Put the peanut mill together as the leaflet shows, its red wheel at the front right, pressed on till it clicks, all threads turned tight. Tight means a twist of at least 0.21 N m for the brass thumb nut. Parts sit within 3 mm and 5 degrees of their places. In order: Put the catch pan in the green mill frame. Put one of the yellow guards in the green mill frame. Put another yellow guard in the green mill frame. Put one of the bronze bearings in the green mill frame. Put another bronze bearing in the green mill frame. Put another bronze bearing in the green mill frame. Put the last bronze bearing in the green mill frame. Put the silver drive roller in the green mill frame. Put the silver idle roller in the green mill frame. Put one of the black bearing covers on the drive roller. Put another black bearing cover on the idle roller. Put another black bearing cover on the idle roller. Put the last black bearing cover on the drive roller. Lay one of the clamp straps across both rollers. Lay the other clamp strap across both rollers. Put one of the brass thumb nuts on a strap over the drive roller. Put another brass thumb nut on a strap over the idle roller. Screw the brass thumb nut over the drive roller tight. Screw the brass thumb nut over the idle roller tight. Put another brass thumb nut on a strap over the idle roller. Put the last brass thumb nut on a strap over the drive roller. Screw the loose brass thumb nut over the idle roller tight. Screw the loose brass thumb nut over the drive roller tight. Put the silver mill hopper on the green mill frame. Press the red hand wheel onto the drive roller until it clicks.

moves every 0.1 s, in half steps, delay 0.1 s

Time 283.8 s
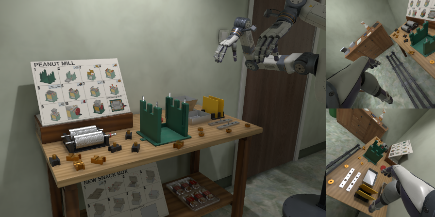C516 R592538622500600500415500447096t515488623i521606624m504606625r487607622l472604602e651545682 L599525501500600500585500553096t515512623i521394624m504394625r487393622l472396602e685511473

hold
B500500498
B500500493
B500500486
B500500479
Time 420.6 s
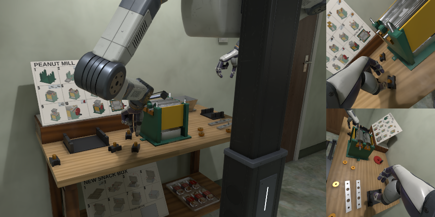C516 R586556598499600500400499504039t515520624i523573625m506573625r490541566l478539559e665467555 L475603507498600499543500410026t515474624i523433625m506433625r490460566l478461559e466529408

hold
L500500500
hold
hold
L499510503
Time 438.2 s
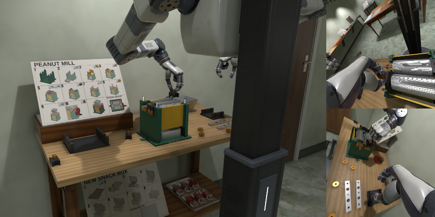C516 R586556598499600500400499504039t515520624i523573625m506573625r490541566l478539559e667472553 L516569565500600497409501541006t514464624i524441625m506443625r490458558l479459553e463518506

L500500500
L501502502500498500500
L501502502500494500500
L500502500502494499500
L498504501502494499500
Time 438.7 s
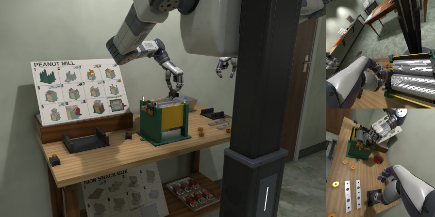C516 R586556598499600500400499504039t515520624i523573625m506573625r490541566l478539559e667472553 L516569565500600497408501539006t514464624i524441625m506443625r490458560l479459554e463519505

L498510501
L500518500
L500522500
L500524500
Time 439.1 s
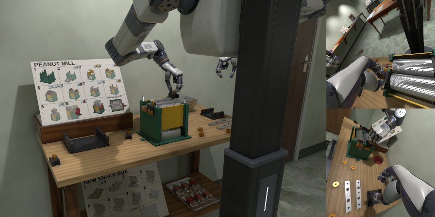C516 R586556598500600500400499504039t515520624i523573625m506573625r490541566l478539559e667472553 L515572565500600498407501537006t514464624i524441625m506443625r490458560l479459554e463520504

L500524500
L500524500
L500516500
hold
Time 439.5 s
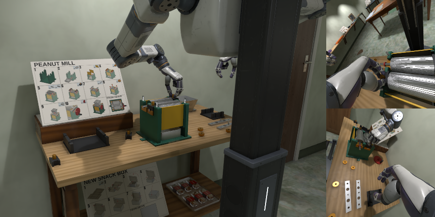C516 R586556598500600500400499504039t515520624i523573625m506573625r490541566l478539559e667472553 L515576565500600498407501536006t514464624i524441625m506443625r490458560l479459554e464521504

hold
L500500500t501497499i499502499
L500498500t500499500i500501500m500501500
Lt500501500i500499500m500499500
L500496500t500503500i500497500m500496500
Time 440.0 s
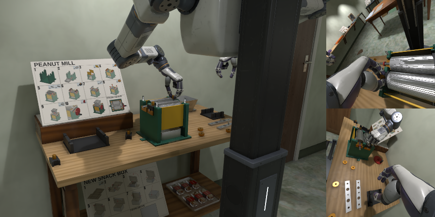C516 R586556598500600500400499504039t515520624i523573625m506573625r490541566l478539559e667472553 L515577565500600498407501537007t514464624i524441625m506444625r490458560l479459554e465522504

L500484500t500504500i500496500m500495500
L494470501500498500500t500500499i500499500m500499500
L469466503502486499500t500507500i500494500m500493500r500500502l500500502
L436474505500470500500t501506500i500495500m500493500r500502503
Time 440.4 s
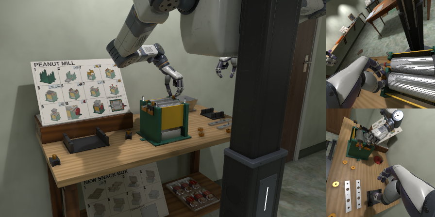C516 R586556598499600500400499504039t515520624i523573625m506573625r490541566l478539559e667472553 L515574565500600498407501536014t514467624i524438625m506439625r490458560l479459554e464521504

L401490505500454500500r500502504
L380504506500444500500l500500502e431500439
L367510503502438499500r500500502e430500428
L370508499502440499500r500500502e437498430
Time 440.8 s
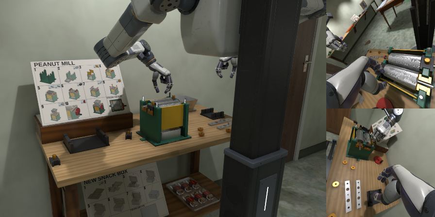C516 R586556598499600500400499504039t515520624i523573625m506573625r490541566l478539559e667472553 L498571566500600499400501509025t515473624i524433625m506433625r490460564l478459556e452521495

L380504491500444500500l500501501
L396500483501452502500
L426494481501466502500
L450494481501478502500l500500501
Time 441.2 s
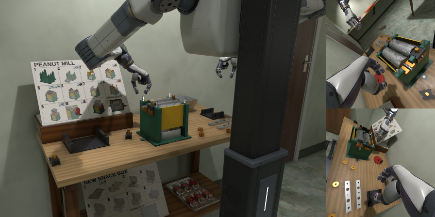C516 R586556598499600500400499504039t515520624i523573625m506573625r490541566l478539559e667472553 L474572565501600499404501471026t515473624i524433625m506433625r490460565l478460558e441520481

L468496484500486500500
L473498484500486500500l501500501
L471504476500482500500l501501501
L468518464500474500500
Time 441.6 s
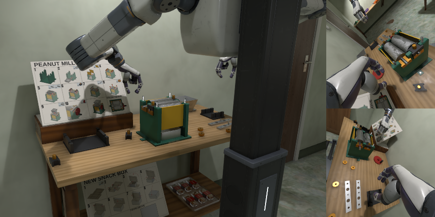C516 R586556598499600500400499504039t515520624i523573625m506573625r490541566l478539559e667472553 L465571561501600500410501457026t515473624i524433625m506433625r490460565l478460559e436520472

L471546450500462500500
L481576438500452500500
L495602436501450502500
L509612441501450502500
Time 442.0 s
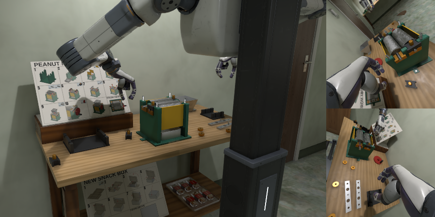C516 R586556598499600500400499504039t515520624i523573625m506573625r490541566l478539559e667472553 L460579552501600500422500437026t515473624i524433625m506433625r490460566l479461560e434523459

L515606451500456500500
L516592458500462500500
L513568470501472502500e517520466
L508548479501482502500e512512477
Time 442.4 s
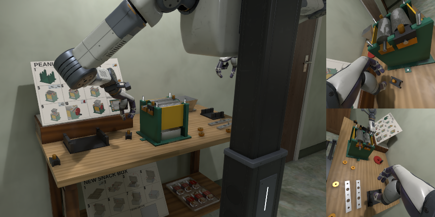C516 R586556598499600500400499504039t515520624i523573625m506573625r490541566l478539559e667472553 L462600542500600500445500416026t515473624i524433625m506433625r490460566l479461560e438531445

L502524490501490502500
L500510496500496500500
hold
hold
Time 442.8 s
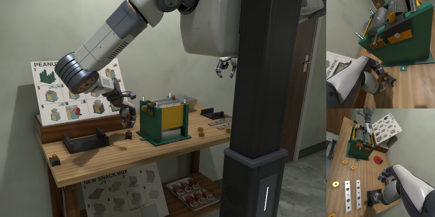C516 R586556598500600500400499504039t515520624i523573625m506573625r490541566l478539559e667472553 L463607539500600500453500412026t515473624i524433625m506433625r490460566l479461560e440532442

hold
L499514503
L499530503
L501540502
L500538500t500495500i500505500m500506500
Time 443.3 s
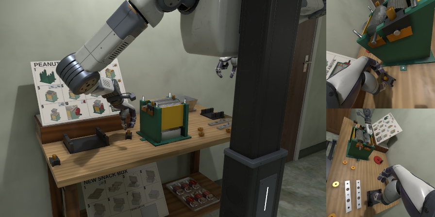C516 R586556598500600500400499504039t515520624i523573625m506573625r490541566l478539559e667472553 L463609540500600500453500412026t515473624i524433625m506433625r490460566l479461560e441533443

L501526502t500491500m500510500
Lt500494500i500505500m500505500
L500502500i500506500m500505500
Lt500501500i500501500m500501500
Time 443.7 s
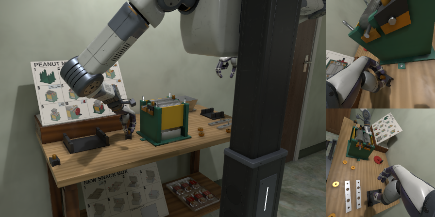C516 R586556598500600500400499504039t515520624i523573625m506573625r490541566l478539559e667472553 L463614540500600500453500412013t515467624i524438625m506440625r490460566l479461560e443535445

Lt501492498i499504499m500505498r500499499l500500499
Lt502481494i498508497m500509496r500500497l500500497
Lt503475490i498512495m500512494l501500497
Lt502479491r500500497
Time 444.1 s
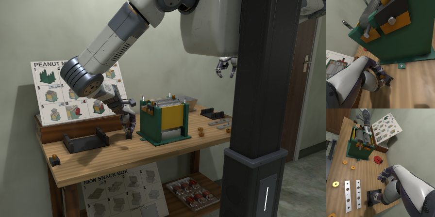C516 R586556598499600500400499504039t515520624i523573625m506573625r490541566l478539559e667472553 L463614540500600500453500412005t515463623i524441625m506445624r490460564l479461558e442535445

Lt501483493i498511496m499508497r500500497l501499498
L500498500t500489496i498509497m499505498l500500498
L500484500r500500497l500500498
L500470500t501491497i498508497m500501499l500500498
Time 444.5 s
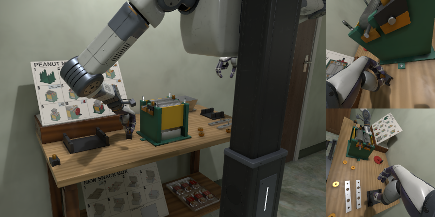C516 R586556598499600500400499504039t515520624i523573625m506573625r490541566l478539559e667472553 L463614540500600500453500412003t515462623i524440625m506447623r490460561l479460555e442535445

L498460501t501492498i498508498m500501500r500499497l500499498
L500462500t500493498i498507498m500501500l500499498
L500474500m500501500l500499498
Lr500499499
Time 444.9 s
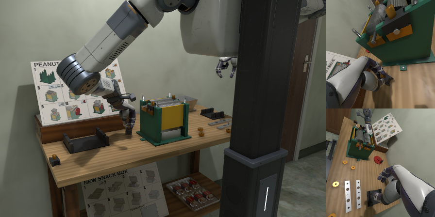C516 R586556598499600500400499504039t515520624i523573625m506573625r490541566l478539559e667472553 L463607540500600500453500412004t515462623i524440625m506446624r490460558l478460552e440532443

Lt500494498i499506498l500499499
Lt500495498m501500500r499499499
Lt500496499r499498499
L500494500500506500500
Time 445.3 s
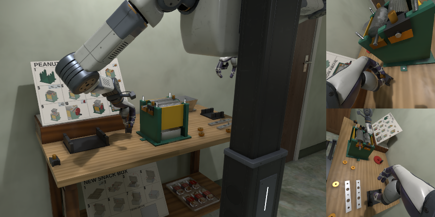C516 R586556598500600500400499504039t515520624i523573625m506573625r490541566l478539559e667472553 L463607540500600500453500412005t515463623i524440625m506446624r490459557l478458551e440532443

L500486500500516500500r500499500
L500474500500532500500t500494498
L502464499499548498500t500495498
L502454499499560498500
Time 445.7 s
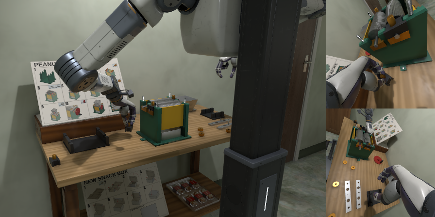C516 R586556598500600500400499504039t515520624i523573625m506573625r490541566l478539559e667472553 L463604539500600500444500417005t515463624i524440625m506446624r490457556l478458551e438531444

L504448498497566499500t500494498i499506498
L504444498497570499500t501491498i499508498m500501500
L504444498497572499500t501489496i498509497m500502499
L502444499497572499500t501489497
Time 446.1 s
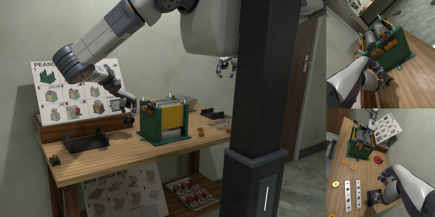C516 R586556598500600500400500504039t515520624i523573625m506573625r490541566l478539559e667472553 L463593539500600499411500455004t515462624i525441625m506446624r490457556l478458551e435525454

L504444498497572499500t501491498i498507498
L504446498497572499500t501493498i499506498m500501500
L506446499497572499500t501495498
L509448500497572499500t500497499i499505499m500500501
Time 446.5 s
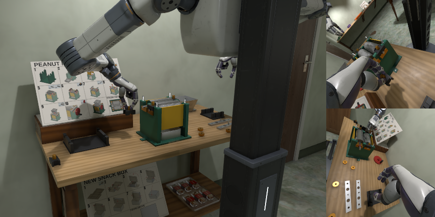C516 R586556598500600500400500504039t515520624i523573625m506573625r490541566l478539559e667472553 L464583539500600499400500497004t515462624i524440626m506446624r490457556l478458551e434522463

L512448501497572499500t500498500m500499501r500500501l501501501e504468568
L516452502496572500500t500498500i499504499r500501503l501501502
L520454504496572502500t500498500i499503499r500501504l501501503
L526458508498570501500t501499499l500501503e511458568
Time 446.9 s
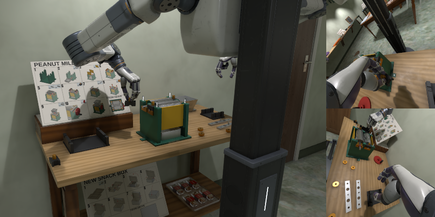C516 R586556598500600500400500504039t515520624i523573625m506573625r490541566l478539559e667472553 L467572539500600498414501550006t515464624i525441626m506445625r490458558l479459553e436515479

L532464512498564501500i499502499r500501503l500501503e507438569
L534472511498554501500e507436565
L530484508498542501500t500499500r500501502l501500502e510450552
L526492508498530501500t500498500r500500502e513466538
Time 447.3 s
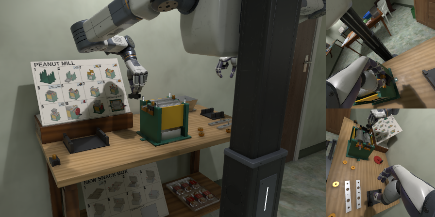C516 R586556598500600500400500504039t515520624i523573625m506573625r490541566l478539559e667472553 L472565541498600498439501579006t516464624i524440626m506445625r490459562l478460556e437506489

L524494509498524501500t500496499i499504499r500500501e515476533
L526496510498524501500i499503499r500500499l500500499e519480533
L536496512499530498500t500497499l500500499e525476541
L542498514499538498500t501499500e531466550
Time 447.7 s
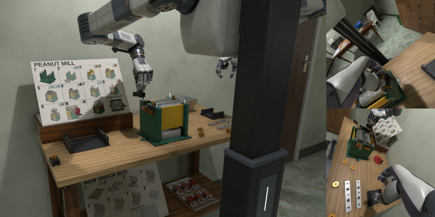C516 R586556598500600500400500504039t515520624i523573625m506573625r490541566l478539559e667472553 L478564542497600497458501591006t515464624i524440626m506445625r490459563l479460556e441499498

L540502515500544500500r500500501l500500501e537464553
L530504513499540503500e534474542
L517504508500530500500i500502500
L503508503500522500500r500500501
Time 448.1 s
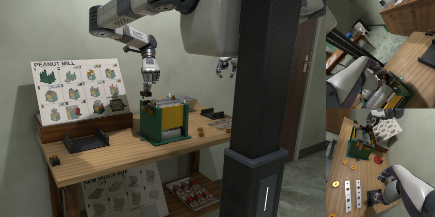C516 R586556598500600500400499504039t515520624i523573625m506573625r490541566l478539559e667472553 L485564545496600498484502599007t516465625i524441625m506445625r490459563l478460557e448494507

L496510500500520500500t500499500
L496518500500518500500l500500501
L497524499500514500500r500500501
L498522501500508500500
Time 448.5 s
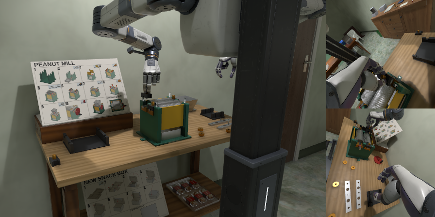C516 R586556598500600500400500504039t515520624i523573625m506573625r490541566l478539559e667472553 L484567545497600498498502600008t516465625i524441626m506445626r490459564l478460558e450495508

L500512500
hold
hold
hold
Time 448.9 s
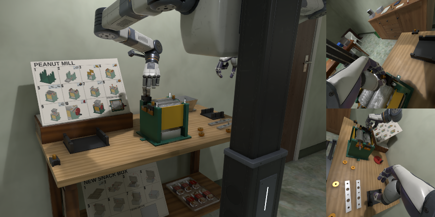C516 R586556598500600500400499504039t515520624i523573625m506573625r490541566l478539559e667472553 L484569545497600498500502600008t515465625i524441626m506445626r490459564l478460558e450496508

L499500498502502499500
L499500498505502498500
L499500498507502497500
L498500496
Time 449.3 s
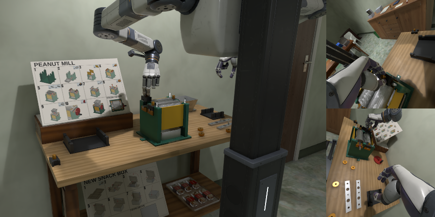C516 R586556598499600500400499504039t515520624i523573625m506573625r490541566l478539559e667472553 L484570545498600500501500600008t515465625i524441626m506445626r490459564l478460558e448496507

L500508496504500498500
L500518500502500499500
L500524500
L501524502
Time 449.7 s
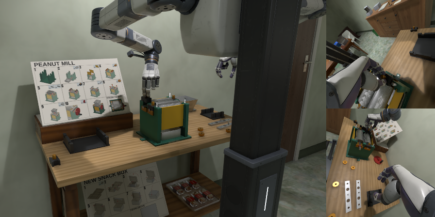C516 R586556598500600500400499504039t515520624i523573625m506573625r490541566l478539559e667472553 L484571545499600503501497600008t515465625i524441626m506445626r490459564l478460558e448496506

L500524500
L502524499
L500516500
hold
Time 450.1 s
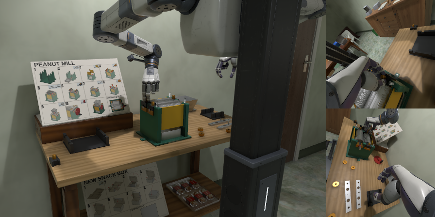C516 R586556598500600500400499504039t515520624i523573625m506573625r490541566l478539559e667472553 L484576545498600502501498600008t516465625i524441626m506445626r490459564l478460558e449499506

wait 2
L500500500i500501500
Lt500501500i500501500
Lt500502500i500498500m500498500
L500496500t500505500i500495500m500495500
L500484500t499506500i500494500m500492500
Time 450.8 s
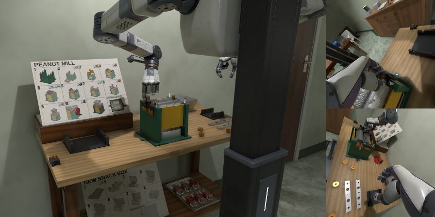C516 R586556598499600500400499504039t515520624i523573625m506573625r490541566l478539559e667472553 L484577545498600502501498600009t516466625i524440626m506444626r490459564l478460558e450500506

L497470497t499502500i500499500m500497500r500500501l500500501e488478499
L478474481499496503500t499506500i499496500m500492500e473476484
L456488461499492503500t500504500m500494500e458486466
L428512438498488505500t500504500m500495500r500500501e443496442
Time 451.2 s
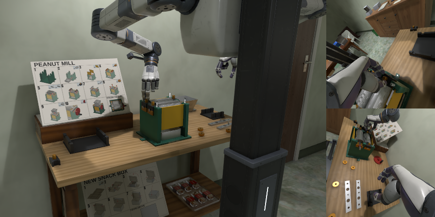C516 R586556598499600500400499504039t515520624i523573625m506573625r490541566l478539559e667472553 L482572543497600502500498600021t515472625i524435626m506436625r490459565l478460559e444496503

L413532425498488505500e440502431
L406544418499486507500l501501501e441506423
L406542418499486507500i500500499e447506421
L408540419497484508500e454504422
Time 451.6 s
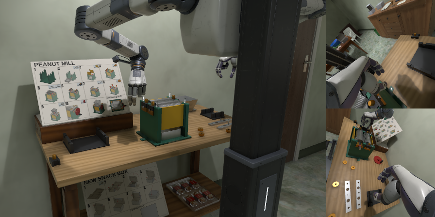C516 R586556598499600500400499504039t515520624i523573625m506573625r490541566l478539559e667472553 L467577530494600501492498600026t515474625i523433626m506433626r490460566l478461559e435496492

L408542419497484508500e461502428
L408542419497484508500
L407542419497486508500
L406542418497486508500
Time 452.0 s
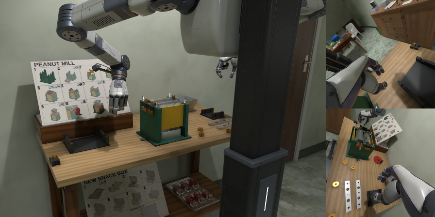C516 R586556598499600500400499504039t515520624i523573625m506573625r490541566l478539559e667472553 L446587512488599498480499598027t515474625i523433625m506433626r490460566l479461560e425497473

L406544418497486508500
L407542419497484508500
L406542418497484508500e489502446
L407540421499486507500e491500456
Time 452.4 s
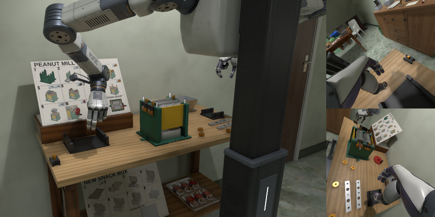C516 R586556598499600500400499504039t515520624i523573625m506573625r490541566l478539559e667472553 L426595495483598495470500595027t515474625i523433625m506433626r490460566l479461560e422498460

L409540420497486508500
L417538428497486508500
L428532438498488505500
L446524454500492504500
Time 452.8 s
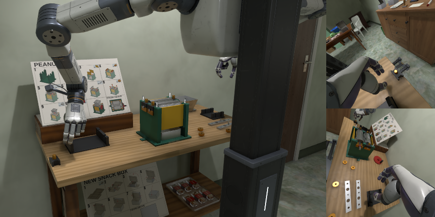C516 R586556598499600500400499504039t515520624i523573625m506573625r490541566l478539559e667472553 L410602481479598492462500592027t515474625i523433625m506433626r490460566l479461560e421500455

L464514470499496503500
L483506486499498503500
hold
hold
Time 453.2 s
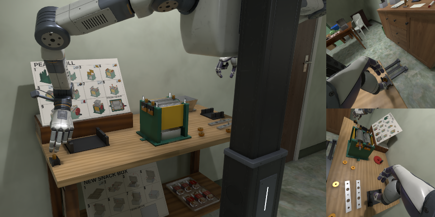C516 R586556598500600500400499504039t515520624i523573625m506573625r490541566l478539559e667472553 L402606474478597490458500591027t515474625i523433625m506433626r490460566l479461560e422501452

hold
L501516502
L503532503
L503542503
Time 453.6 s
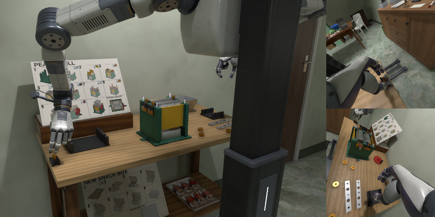C516 R586556598500600500400499504039t515520624i523573625m506573625r490541566l478539559e667472553 L402608474478597490458500591027t515474625i523433625m506433626r490460566l479461560e422502452

L501538502t500494500i500505500m500506500
L501524502i500510500
L500510500t500494500i500505500m500506500
Lt500494500i500505500m500505500
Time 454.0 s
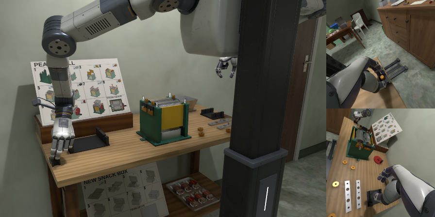C516 R586556598499600500400499504039t515520624i523573625m506573625r490541566l478539559e667472553 L402614475478597490458500591014t515469625i524440625m506438625r490460566l479461560e424507456

Lt500498499i500501500m500501500
Lt501490496i499505498m500504498r500500498l500499498
Lt502481493i499509497m499508496r500500497l500500497
Lt502476491i498511496m499510495l501500497
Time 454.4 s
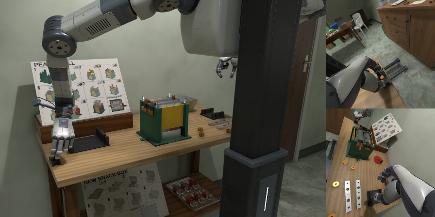C516 R586556598500600500400499504039t515520624i523573625m506573625r490541566l478539559e667472553 L402614475478597490458500591007t515464623i523442625m506442624r490460564l479461558e424507456

Lt502479492i498511496r500500497l501500497
Lt502479492i498511496m500510496r500500497
L500500500r500500497l500500498
L500486500t502483493i498510496m500509496r500500497l500500498
